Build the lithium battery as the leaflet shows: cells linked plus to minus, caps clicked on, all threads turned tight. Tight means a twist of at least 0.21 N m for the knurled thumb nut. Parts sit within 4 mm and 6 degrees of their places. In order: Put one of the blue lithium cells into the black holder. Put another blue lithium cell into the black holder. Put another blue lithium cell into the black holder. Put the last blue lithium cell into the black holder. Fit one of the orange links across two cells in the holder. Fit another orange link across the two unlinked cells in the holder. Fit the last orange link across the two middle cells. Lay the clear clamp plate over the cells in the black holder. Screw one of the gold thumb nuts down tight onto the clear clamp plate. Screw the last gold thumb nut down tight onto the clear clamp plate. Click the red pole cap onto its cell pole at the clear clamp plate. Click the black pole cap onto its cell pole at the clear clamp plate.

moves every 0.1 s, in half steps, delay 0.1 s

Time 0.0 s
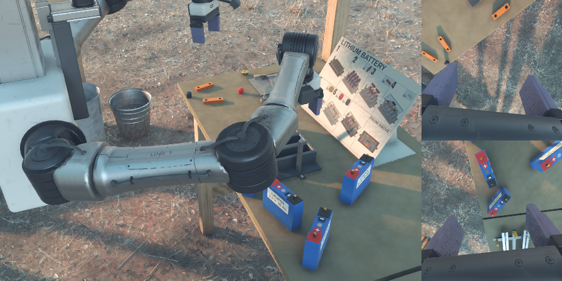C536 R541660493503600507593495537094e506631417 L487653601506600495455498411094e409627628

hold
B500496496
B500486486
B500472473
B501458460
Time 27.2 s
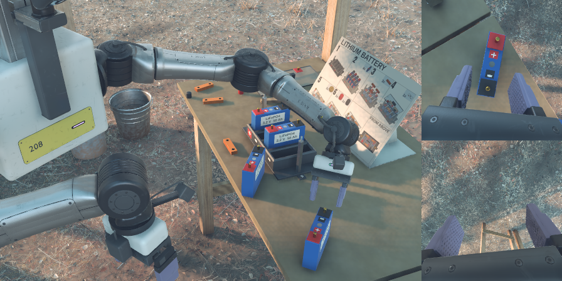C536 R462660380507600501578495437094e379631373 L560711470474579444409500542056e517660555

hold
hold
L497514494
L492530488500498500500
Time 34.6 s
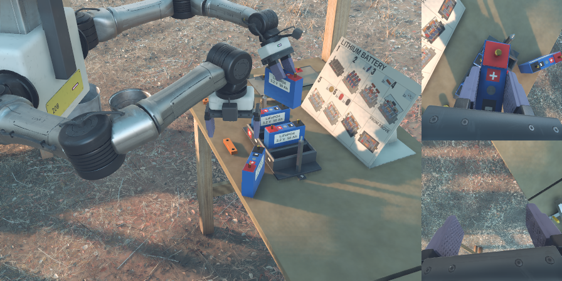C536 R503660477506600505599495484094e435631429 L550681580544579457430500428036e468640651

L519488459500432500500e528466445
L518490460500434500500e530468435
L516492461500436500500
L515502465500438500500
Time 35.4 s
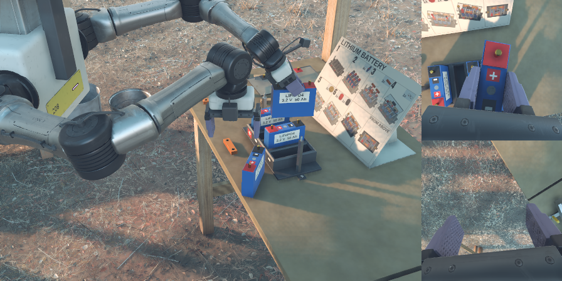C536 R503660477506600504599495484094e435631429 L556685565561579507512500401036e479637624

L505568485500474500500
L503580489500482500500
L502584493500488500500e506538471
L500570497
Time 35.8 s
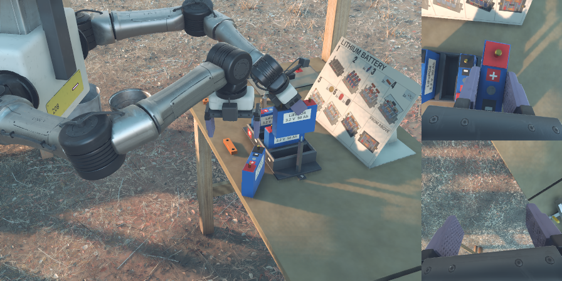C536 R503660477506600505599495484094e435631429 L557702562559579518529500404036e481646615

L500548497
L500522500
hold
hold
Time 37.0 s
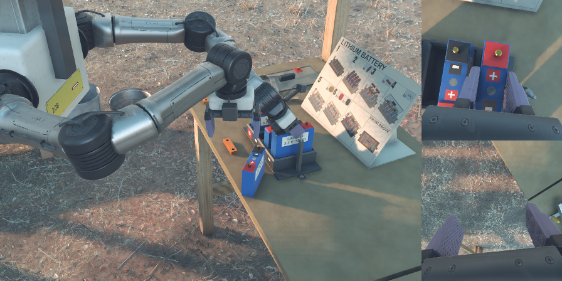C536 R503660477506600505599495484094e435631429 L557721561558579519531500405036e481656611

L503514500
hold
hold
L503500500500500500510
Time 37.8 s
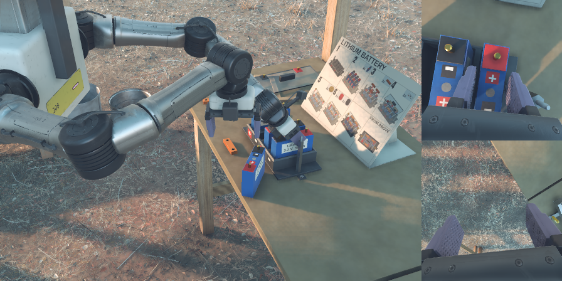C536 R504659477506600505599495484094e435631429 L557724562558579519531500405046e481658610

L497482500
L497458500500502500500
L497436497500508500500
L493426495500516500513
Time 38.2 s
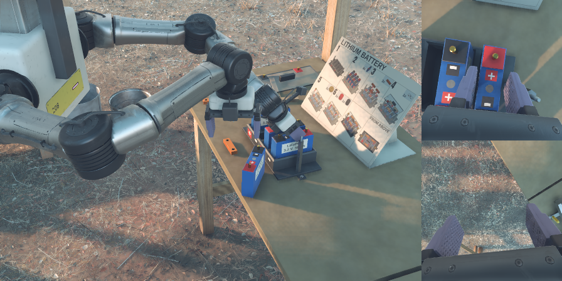C536 R503660477506600505599495484094e435631429 L557718561559579519530500405043e481655612

L489430491500524500500e498450534
L485442486500534500500
L481460482500546500500
L476474479499556501500
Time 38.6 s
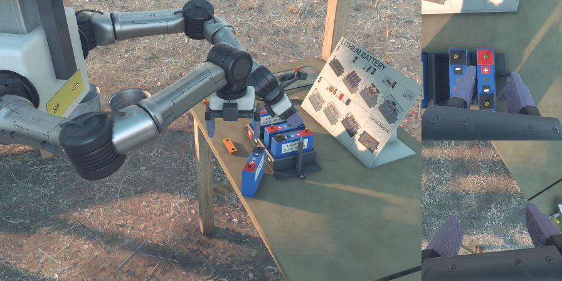C536 R503660477506600505599495484094e435631429 L554704559561579506509500400050e480646619

L470490476500564503500
L465502473501572501500
L462512470500578500500e488500538
L459516469500578500500
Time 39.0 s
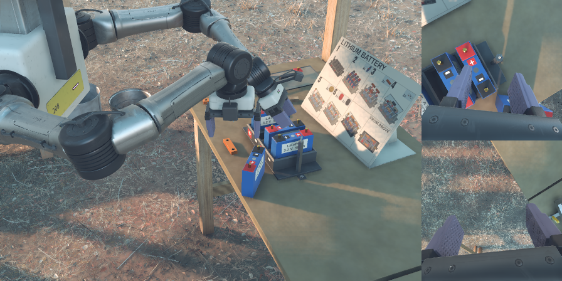C536 R503660477506600505599495484094e435631429 L547703553556579477461500408056e478644629

L460514471500578500500
L460514474501576501500
L462512475501572501500
L460512477500572500500
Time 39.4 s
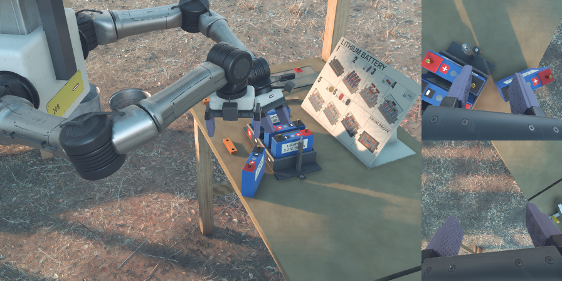C536 R503659477506600505599495484094e435632430 L539706548535580451418500443056e476646634

L459514478500576500500
L456516478500580500500
L455514476500578500500
L456514478501574499500
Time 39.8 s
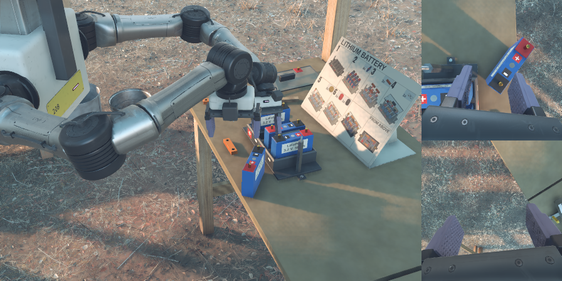C536 R503660477506600505599495484094e435632430 L530709543503580440400500494056e476655633

L466510483501562499500
L477508489500544500500
L488504495500526500500
hold
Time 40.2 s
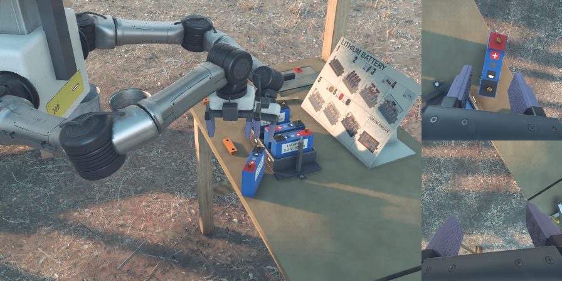C536 R503660477506600505599495484094e435632430 L523711540479580444406500535056e478661625

hold
L500500500
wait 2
L497500500
hold
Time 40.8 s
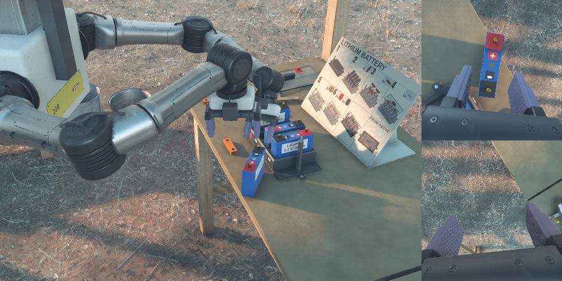C536 R503660477506600505599495484094e435632430 L523711540479580444407500536056e478661625

hold
L501504499
L499516493
L495530486
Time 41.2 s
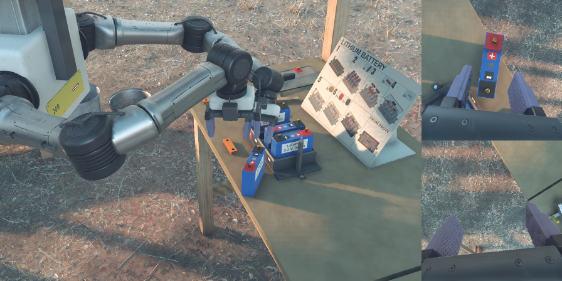C536 R503660477506600505599495484094e435632430 L523711540479580444407500536056e478661625

L491540478
L490542477
L490542477
L491540478
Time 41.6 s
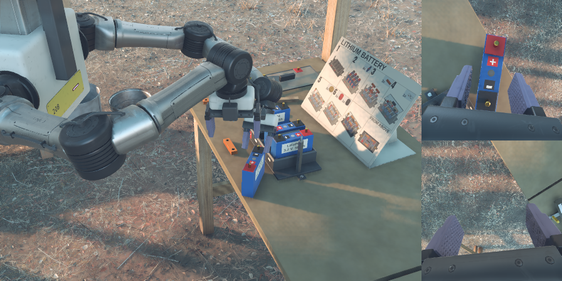C536 R503660477506600505599495484094e435632430 L521719536479580444407500536056e478665622

L493536480e500510482
L495526483e499506484
L498514491
L499506499
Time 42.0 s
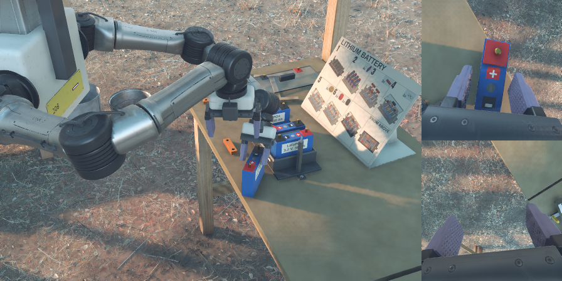C536 R503659477506600505599495484094e435631429 L520726531479580444407500536056e478668617

hold
L500500500500500500460
L501500499500500500460
L500500500500500500460
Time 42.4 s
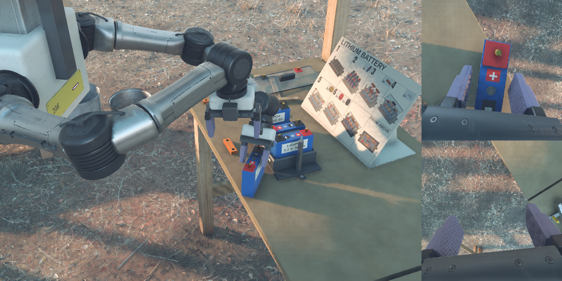C536 R503660477506600505599495484094e435631429 L519727531479580444407500536056e478669617

hold
L500500500500500500460
L500500500500500500461
hold
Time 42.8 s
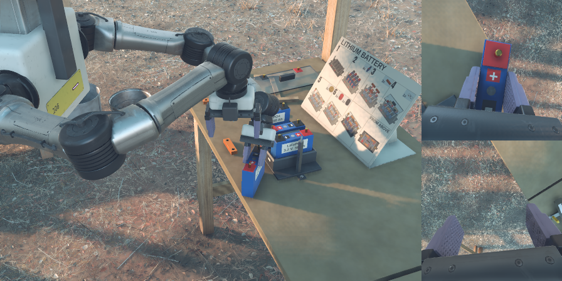C536 R503660477506600505599495484094e435631429 L519727531479580444407500536036e478669617

hold
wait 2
L500478500
L501452501500498500500
L507418505499492499500
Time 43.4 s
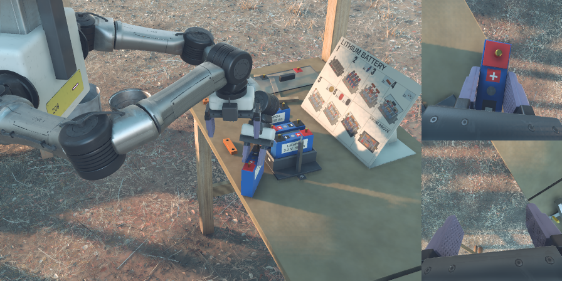C536 R503660477506600505599495484094e435631429 L519724531479580444406499535036e478667618

L514398512499488499500
L516402521499478499500
L517416525500470500500
L521434532500462500500
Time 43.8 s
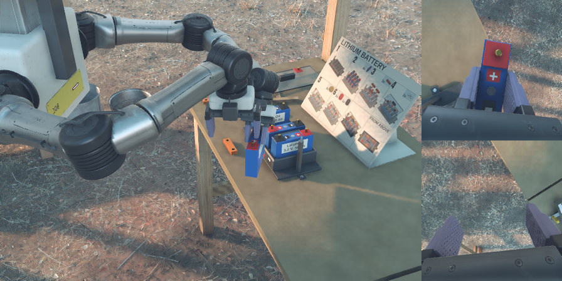C536 R503659477506600505599495484094e435631429 L521707534487580442403500523036e479659624

L526444538500454500500
Re500500500 L529456547500444500500e484452552
L530464551500438500500e482450551
L533470554500436500500e482452543
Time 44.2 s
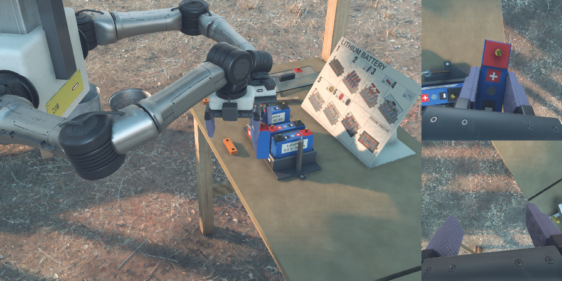C536 R503660477506600505599495484094e435631429 L526697543508581441401500487036e476649634

L534472556499436501500e481454539
L532472557499436501500
L532470560500434500500
L531470558500434500500
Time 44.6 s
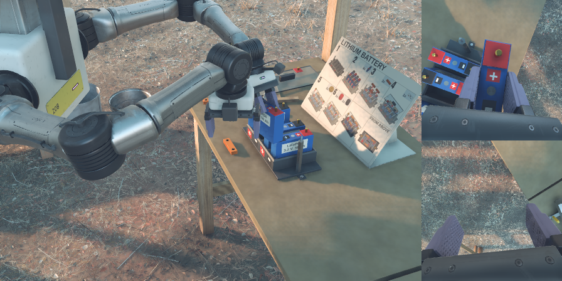C536 R503660477506600505599495484094e435631429 L533692554534580452418500443036e473640642

L531472558499436501500
L528472558499436501500
L529472560500434500500
L527474559500434500500e497480500
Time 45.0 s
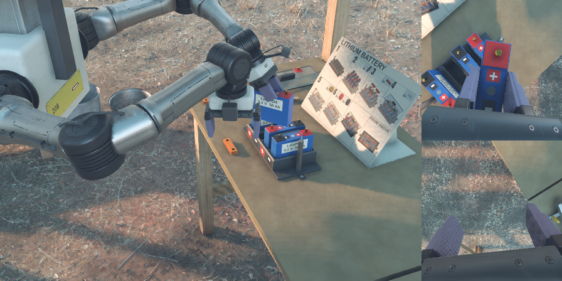C536 R503660477506600505599495484094e435631429 L539687567553580473454500411036e470635646

L525478558500436500500e502484493
L524488554500442500500e505488488
L522502548500448500500
L516518542499454501500
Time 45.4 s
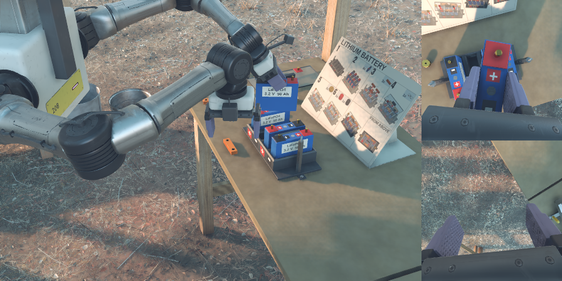C536 R503660477506600505599495484094e435631429 L545685580560580501502501400036e471632644

L512532535500462500500
L511548528500470500500
L510562523500476500500
L506576516500482500500e512536484
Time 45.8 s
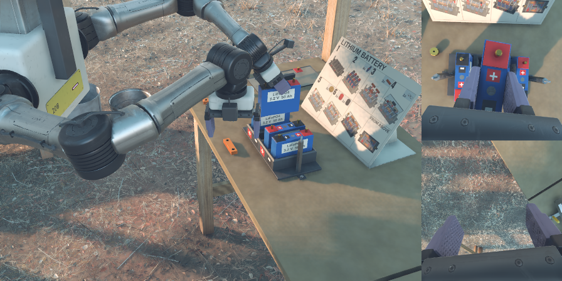C536 R503660477506600505599495484094e435631429 L548694586558580514523500403036e472635642

L502578509500488500500e512534481
L501566504e508530488
L500546503e505522493
L500520500
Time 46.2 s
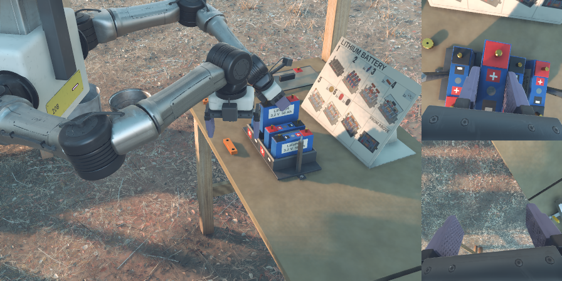C536 R503660477506600504599495484094e435632429 L548710588557580518531500405036e474643639

hold
hold
hold
hold
hold
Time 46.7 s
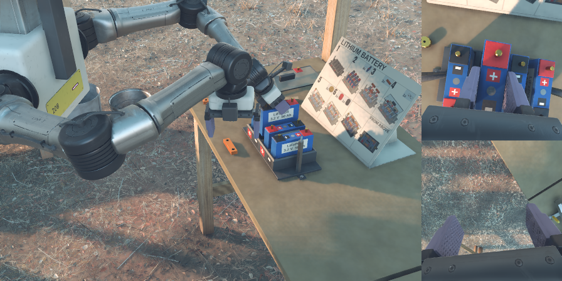C536 R503660477506600505599495484094e435631429 L548712588557580518530500405036e475644638

L501492501
L504492502
hold
hold
hold
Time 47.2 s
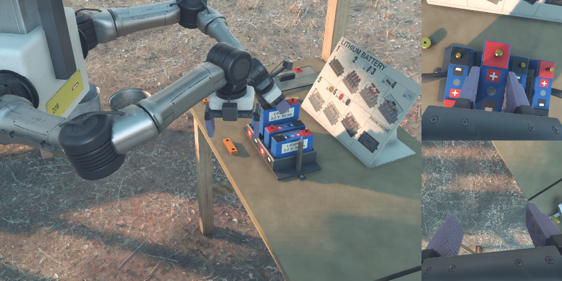C536 R503660477506600505599495484094e435631429 L549712588557580518530500405036e475644638

L497504500500498500500
L494516500
L494526500
L497530500
L501530501
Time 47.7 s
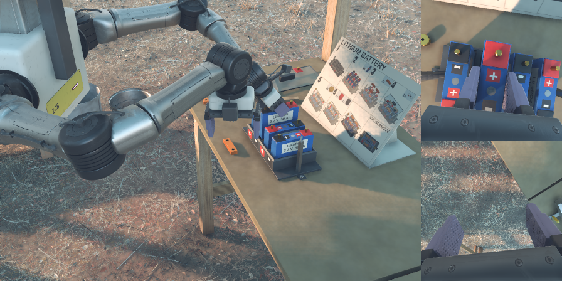C536 R503660477506600505599495484094e435631429 L548717588557580519531500405036e475647638

L503530500
L500526500
L500522500
L500510500
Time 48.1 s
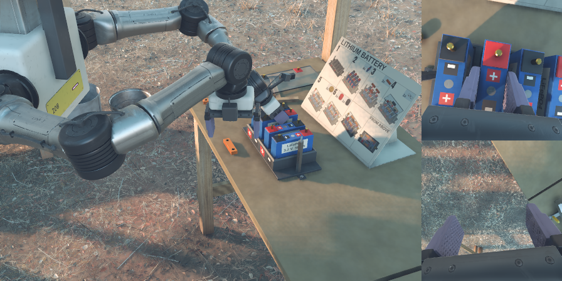C536 R503660477506600504599495484094e435631429 L548724588557580519531500405036e475652636

hold
hold
hold
L503502500500500500510
L503502500500500500507
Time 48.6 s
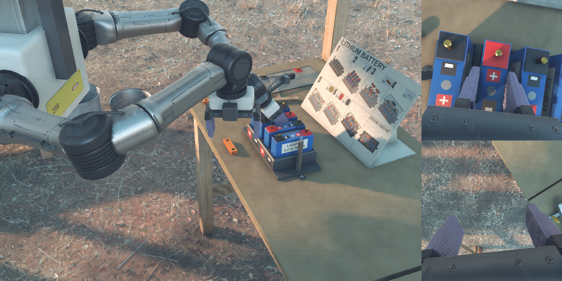C536 R503660477506600505599495484094e435631429 L548725588557580519531500405036e475652636

L500502500
hold
L497490500
L499468501
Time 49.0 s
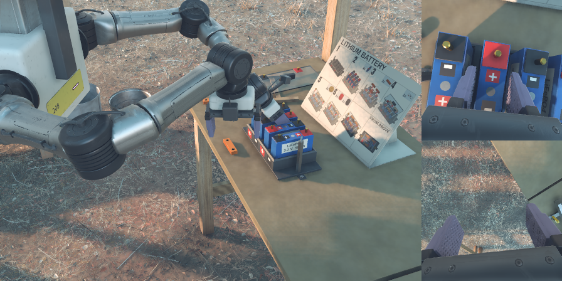C536 R503660477506600505599495484094e435631429 L548724588557580519531500405043e475652636

L501438501e498462510
L500412503500498500500e495446512
L495404510500494500500
L488414519501490501500
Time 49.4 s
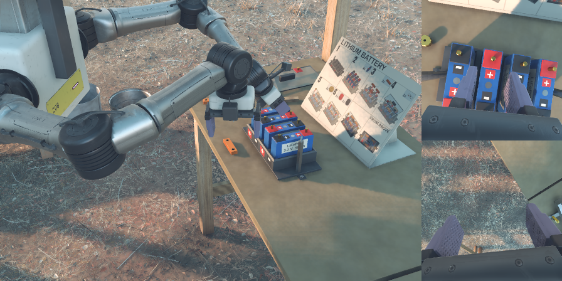C536 R503660477506600505599495484094e435631429 L548708589557580520533500406043e474642640

L478432533501484501540
L471454548500476500540
L460478566500466500540
L449502581500458500540
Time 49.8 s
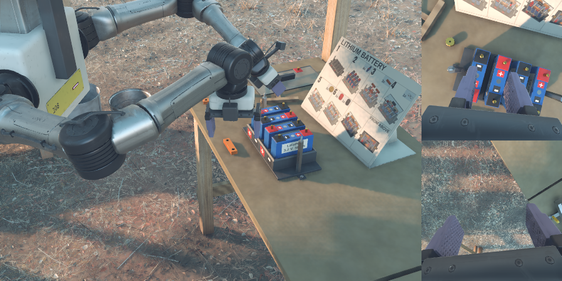C536 R503660477506600505599495484094e435631429 L541697599552580529549500413050e470637647

L441518590500452500540e471504548
L437528597500448500534e466510552
L435532599500448500500e465512551
L432534601500448500500
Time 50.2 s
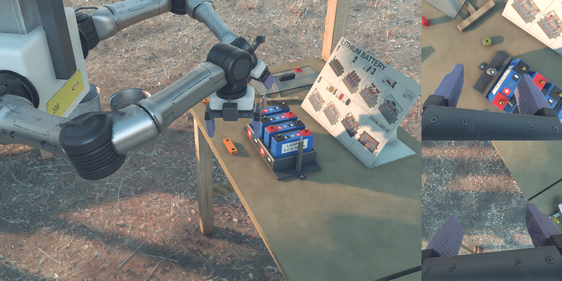C536 R503660477506600505599495484094e435631429 L530701616541580544573500432082e465638656

L432532598500446500500
L432532598501446501500
L432534598501448501500
L432534598501448501500
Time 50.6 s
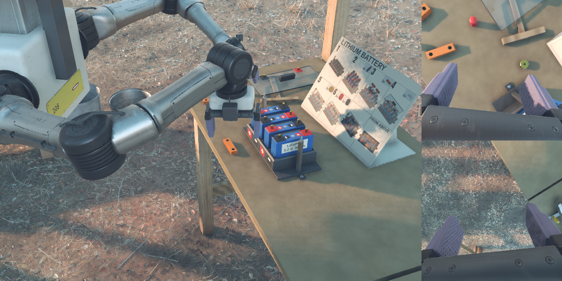C536 R503659477506600505599495484094e435631429 L516708637521580556594500465093e456642667

L431532597500448500500e451514544
L433532596500448500500e450512540
L433532596500448500500e450514540
L433532596501448501500e451514536
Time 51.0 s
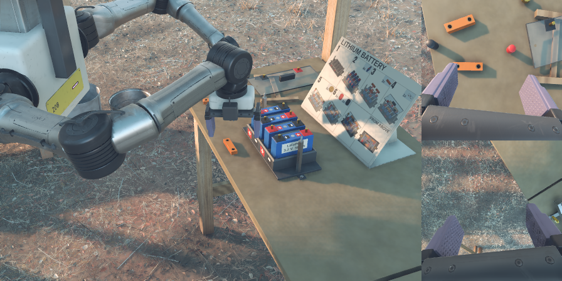C536 R503660477506600505599495484094e435631429 L502715658498580560600500503093e445646676

L433530596501448501500
L436532590500448500500
L442542579500454500500
L456554559500466500500
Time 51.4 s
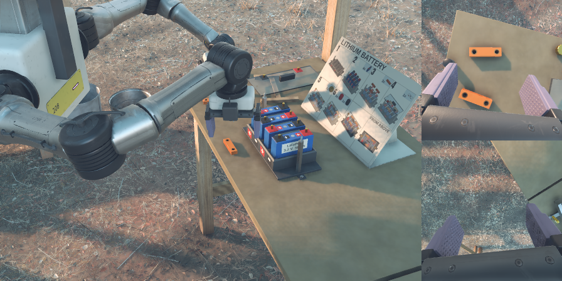C536 R503660477506600505599495484094e435631429 L488722678476580555592500540093e434649684

L474556537501480501500
L488548516500492500500
L497532505500498500500
L499516501
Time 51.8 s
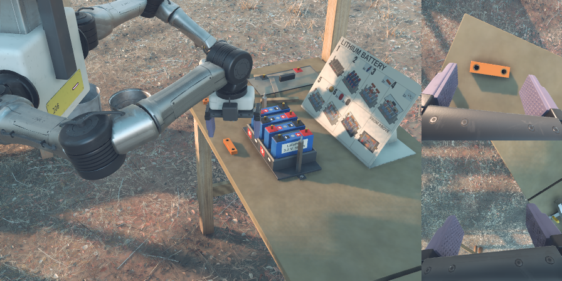C536 R503659477506600505599495484094e435631429 L482733684468580552585500552093e432652684

L501504499500500500500
hold
hold
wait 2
L500500500
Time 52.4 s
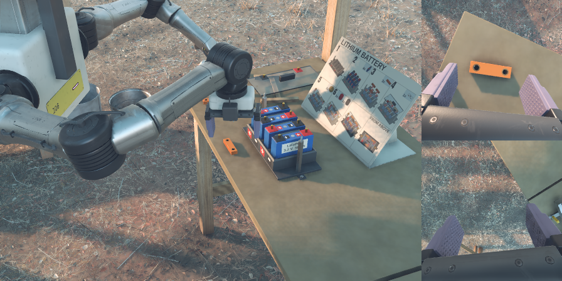C536 R503660477506600505599495484094e435631429 L482734684468579552585500552093e433652684

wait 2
L494514508
L489528518
L486538523
L487538522
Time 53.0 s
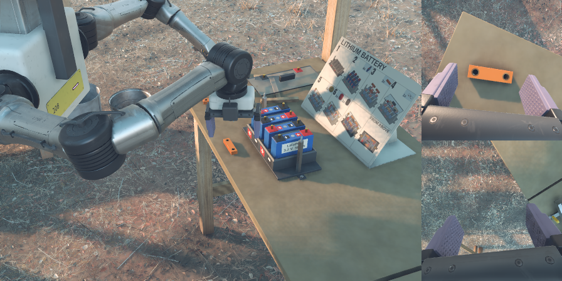C536 R503660477506600505599495484094e435631429 L481738687468579552585501552093e433653684

L489536521
L491528516
L495516510
hold
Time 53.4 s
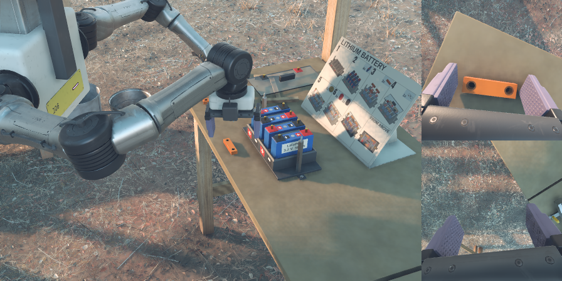C536 R503660477506600505599495484094e435631429 L479745691468579552585501552093e434655684

hold
L500500500500500500460
L499500501500500500460
L500500500500500500460
hold
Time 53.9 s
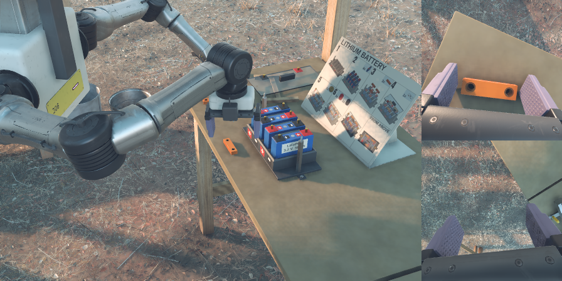C536 R503660477506600505599495484094e435631429 L479745691468579552585500552093e434655683

L500500500500500500460
L500500500500500500460
L500500500500500500490
L500500500500500500490
L500500500500500500490
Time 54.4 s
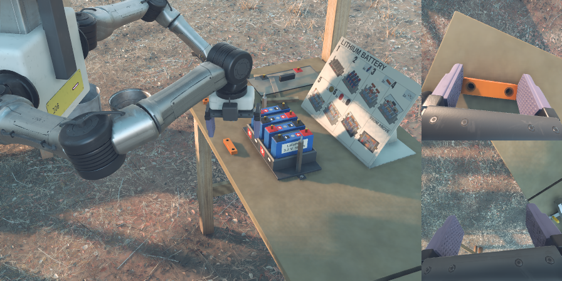C536 R503660477506600505599495484094e435631429 L479745691468579552585500552079e434655683

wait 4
L500478497
L503452495500502500500
L512430486500508500500
L525420474500516500500
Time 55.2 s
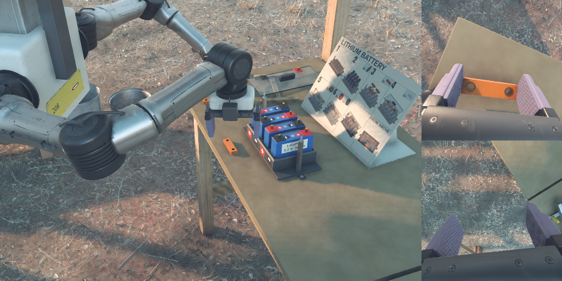C536 R503660477506600505599495484094e435631429 L479738690469580552586500551079e431654685

L542426454500526500500
L556438439500536500500
L569452424501544501500
L578462414501550501500
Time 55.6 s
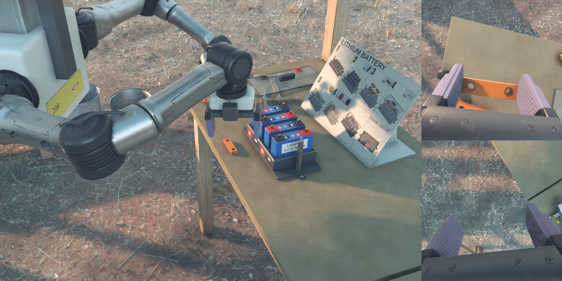C536 R503660477506600505599495484094e435631429 L489724680481580557595500531079e431651685

L583466407500552500500
L581468408499552499500
L580466407499554499500e557482462
L580466407500554500500
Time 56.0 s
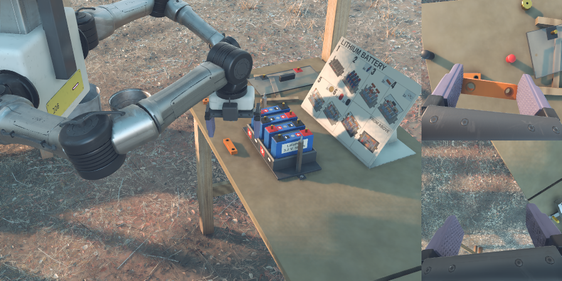C536 R503660477506600504599495484094e435631429 L508716658507580560599501488079e445648676

L583466407501554499500
L582468405500552500500
L580468404500552500500
L580466404499552499500e547482450
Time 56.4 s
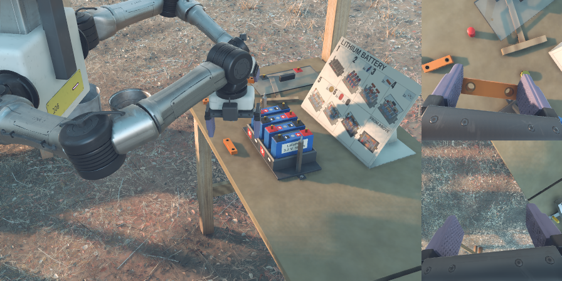C536 R503660477506600504599495484094e435631429 L525709637529579553587501451079e456645666

L582466405499554499500e542482451
L580466404499554499500e543480446
L579468402500554500500e540486445
L577468404500552500500e537492445
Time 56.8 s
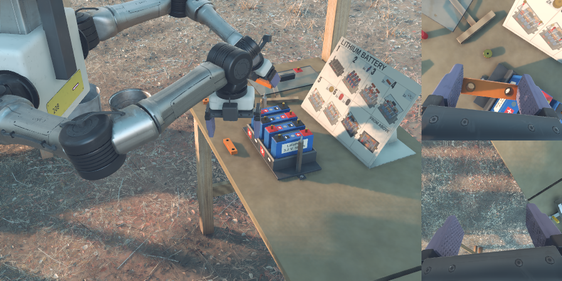C536 R503660477506600504599495484094e435632429 L542702617547579538562501421079e465642655

L571482412499548499500e532498449
L559502425499540499500e528508453
L543532446500530500500e522520462
L527554465500520500500e516528470
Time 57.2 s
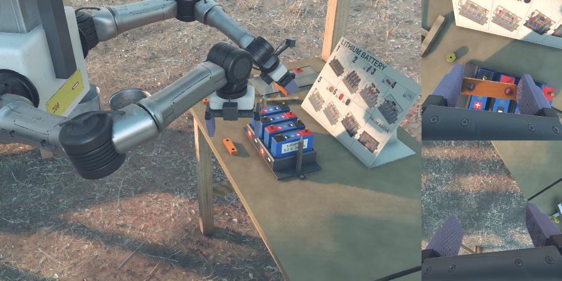C536 R503660477506600505599495484094e435631429 L555701600556580522536501407079e472643644

L514560485e510526481
L503550497500502500500
L501526501
hold
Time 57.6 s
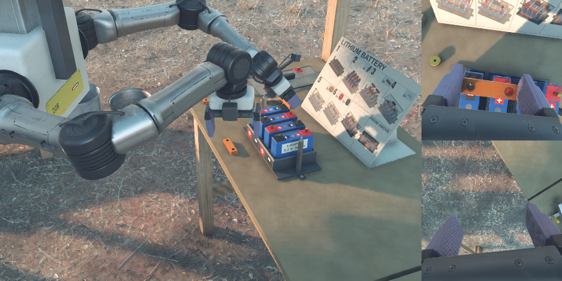C536 R503659477506600505599495484094e435631429 L557711598558579520532501405079e473647641

L500502500
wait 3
L500508503500502500500
L500516503
L500520503
